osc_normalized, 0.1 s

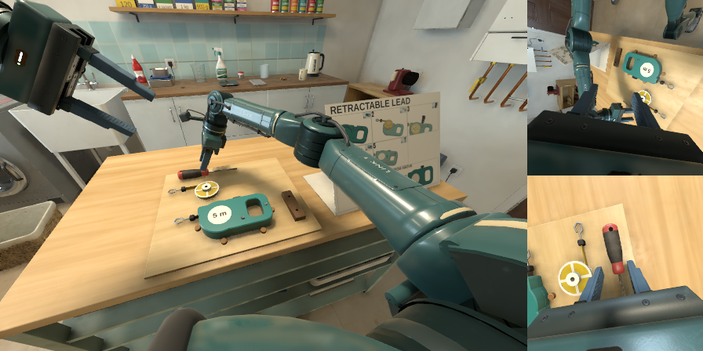R 644 -31 64, 8 41 -91, 99 -11 4, 42. L 441 48 308, -7 -72 -69, 7 68 -73, 60. Base. Camera 109 -33 400, 73 -30 -62, -38 -93 0

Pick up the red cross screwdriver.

[0.010, -0.001, -0.032, 0.006, -0.003, 0.000, 0.23, 0.000, 0.000, 0.000, 0.000, 0.000, 0.000, -0.08, 0.000, 0.000, 0.000]
